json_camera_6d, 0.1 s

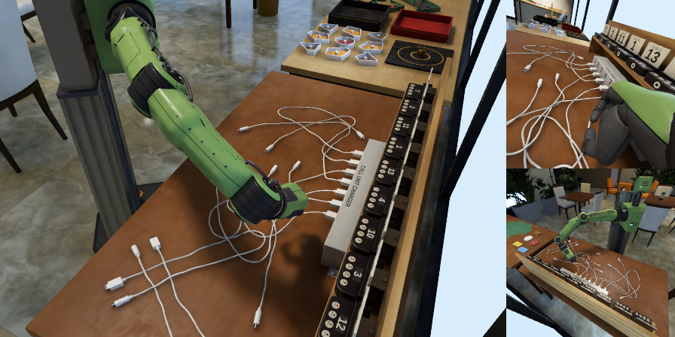R 61 100 907, -10 52 85, 82 -44 37, 3, tips 17 33 106, 18 60 108, 7 44 74, -10 40 66. Base. Camera 1536, 1 -76 -65
{"arm": {"position": [0.061, 0.100, 0.907], "rotation": [-0.564, -0.730, 0.385, 0.819, -0.438, 0.370], "gripper": 0.003, "thumb": [0.017, 0.033, 0.106], "index": [0.018, 0.060, 0.108], "middle": [0.007, 0.044, 0.074], "ring": [-0.010, 0.040, 0.066]}, "base": [0.000, 0.000, 0.000]}

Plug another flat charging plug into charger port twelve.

{"arm": {"position": [0.026, 0.112, 0.885], "rotation": [-0.591, -0.730, 0.344, 0.783, -0.416, 0.463], "gripper": 0.003, "thumb": [0.017, 0.033, 0.107], "index": [0.018, 0.060, 0.108], "middle": [0.007, 0.044, 0.074], "ring": [-0.010, 0.040, 0.065]}, "base": [0.000, 0.000, 0.000]}
